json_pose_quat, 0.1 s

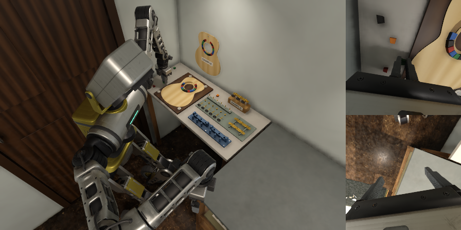R 428 -183 221, 0 0 -100, 0 100 0, 110. L 16 547 30, -1 1 -100, 87 -49 -1, 13. Base. Camera 476 -446 950, -26 60 -76, 95 31 -8
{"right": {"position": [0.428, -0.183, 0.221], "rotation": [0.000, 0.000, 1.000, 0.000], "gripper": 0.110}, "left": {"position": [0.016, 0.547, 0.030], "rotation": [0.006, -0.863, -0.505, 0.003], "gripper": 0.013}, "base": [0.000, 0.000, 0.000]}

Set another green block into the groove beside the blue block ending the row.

{"left": {"position": [0.071, 0.564, 0.040], "rotation": [0.019, -0.883, -0.469, 0.009], "gripper": 0.000}}
